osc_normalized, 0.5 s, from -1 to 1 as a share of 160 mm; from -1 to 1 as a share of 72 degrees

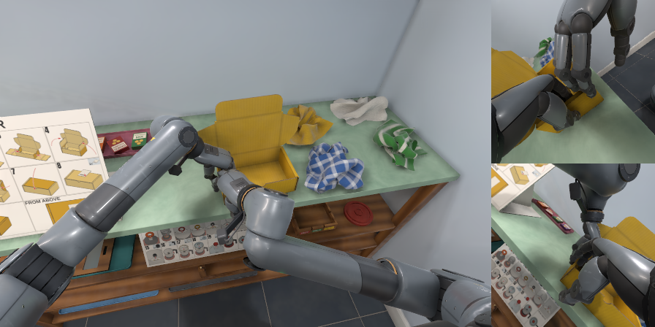R 472 -30 889, 28 10 -96, 91 30 29, 65, tips 17 6 124, 27 87 125, 6 89 123, -16 87 121. L 563 -23 855, 0 0 -100, -1 100 0, 3, tips 17 -38 122, 24 -58 124, 6 -58 123, -14 -58 120. Base. Camera 126 -15 1395, 67 -13 -73, -19 -98 0

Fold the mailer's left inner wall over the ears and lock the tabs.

[0.001, -0.006, 0.037, 0.000, 0.000, 0.000, -0.47, 0.000, -0.031, 0.000, 0.004, 0.030, 0.000, 0.000, 0.024, 0.006, -0.004, 0.032, 0.000, 0.000, 0.000, 0.000, 0.000, 0.000, 0.000, 1.00, -0.013, 0.069, 0.040, 0.006, -0.047, 0.020, 0.000, -0.018, 0.011, 0.000, 0.000, 0.000, 0.000, 0.000, 0.000]
